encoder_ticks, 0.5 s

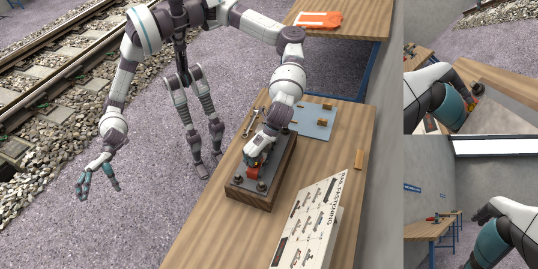R joints 3 36 22 115 -19 -47 90, 613 -669 274, 77 -22 -60, 21 -79 57, 119, tips 21 -14 152, 30 130 154, 6 130 155. L joints 92 25 -87 74 102 -53 -43, 783 -42 192, 1 0 -100, -13 99 0, 8, tips 22 -38 153, 23 -77 155, 9 -56 79. Torso joints 520. Base. Camera 1362 -418 1112, -67 20 -71, 44 88 -17
2079,2452,2304,3356,1835,1516,3069,119,21,-14,152,30,130,154,6,130,155,3093,2334,1061,2889,3205,1443,1560,8,22,-38,153,23,-77,155,9,-56,79,520,0,0,2048

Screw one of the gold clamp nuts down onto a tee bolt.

2078,2451,2304,3354,1834,1519,3070,119,21,-14,152,30,130,154,6,130,155,3097,2154,1104,2571,3328,1026,894,0,26,-57,147,26,-62,149,9,-56,79,521,0,0,2048
